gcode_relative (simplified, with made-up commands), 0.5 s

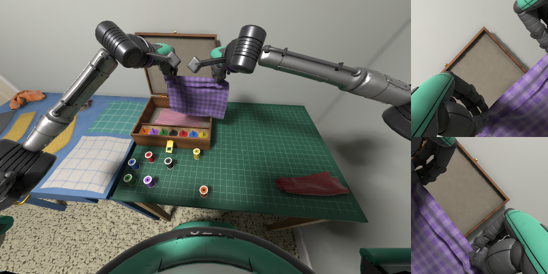R 564 -39 299, 38 0 -93, 90 25 37, 0, tips 15 39 125, 21 52 126, 4 50 125, -12 47 122, -28 49 109. L 579 118 302, 37 -3 -93, -88 30 -37, 0, tips 16 -43 123, 21 -57 125, 5 -55 124, -13 -51 122, -28 -53 109. Base. Head 0 48. Camera 108 0 549, 61 0 -79, 0 -100 0

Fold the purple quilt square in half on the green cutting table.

T1 G91 G1 X-1.0 Y-74.2 Z1.1
T2 G91 G1 X-0.4 Y-74.4 Z0.7
